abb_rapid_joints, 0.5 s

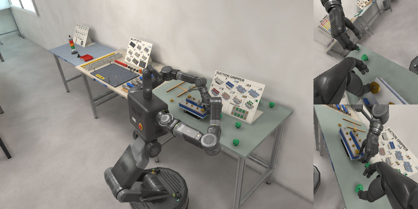R joints 120 82 -94 128 104 -66 2, 380 -262 1002, 0 0 -100, 70 71 0, 47, tips 15 16 125, 24 77 126, 6 77 126, -10 40 66, -21 39 59. L joints 105 10 -93 84 117 -56 -32, 439 -126 952, 1 0 -100, 17 98 0, 34, tips 11 -24 124, 24 -73 125, 6 -73 125, -10 -40 66, -22 -40 59. Torso joints 225. Base. Camera -577 -1288 2066, 39 74 -55, 85 -52 -11
T_ROB_R: MoveAbsJ [119.8,82.3,-94.2,127.5,103.6,-66.4,1.5], vmax, fine, tool0;
T_ROB_R: g_MoveTo 46.6;
T_ROB_R: Set_thumb [15.4,15.7,124.9];
T_ROB_R: Set_index [23.8,77.2,125.6];
T_ROB_R: Set_middle [5.8,77.4,125.6];
T_ROB_R: Set_ring [-9.9,40.0,66.1];
T_ROB_R: Set_little [-21.1,39.0,59.4];
T_ROB_L: MoveAbsJ [105.0,10.2,-93.3,84.0,117.2,-56.4,-32.4], vmax, fine, tool0;
T_ROB_L: g_MoveTo 33.9;
T_ROB_L: Set_thumb [11.0,-23.8,123.7];
T_ROB_L: Set_index [23.6,-72.6,125.4];
T_ROB_L: Set_middle [6.2,-72.8,125.1];
T_ROB_L: Set_ring [-9.8,-40.0,65.8];
T_ROB_L: Set_little [-21.5,-39.5,59.1];
Set_torso [225.3];
Set_base [0.0,0.0,0.0];

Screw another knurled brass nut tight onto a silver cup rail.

T_ROB_R: MoveAbsJ [119.7,82.0,-94.3,127.3,103.5,-66.2,1.6], vmax, fine, tool0;
T_ROB_R: g_MoveTo 46.7;
T_ROB_R: Set_thumb [15.3,15.1,124.6];
T_ROB_R: Set_index [23.7,76.9,125.9];
T_ROB_R: Set_middle [5.8,77.5,125.7];
T_ROB_R: Set_ring [-10.0,40.0,65.9];
T_ROB_R: Set_little [-20.8,39.0,59.4];
T_ROB_L: MoveAbsJ [105.7,12.9,-93.8,90.0,116.3,-54.7,-28.9], vmax, fine, tool0;
T_ROB_L: g_MoveTo 35.2;
T_ROB_L: Set_thumb [16.5,-21.8,124.1];
T_ROB_L: Set_index [23.6,-72.3,125.6];
T_ROB_L: Set_middle [6.2,-72.9,125.0];
T_ROB_L: Set_ring [-9.9,-39.9,65.8];
T_ROB_L: Set_little [-21.3,-39.5,58.8];
Set_base [-0.1,-0.1,0.0];
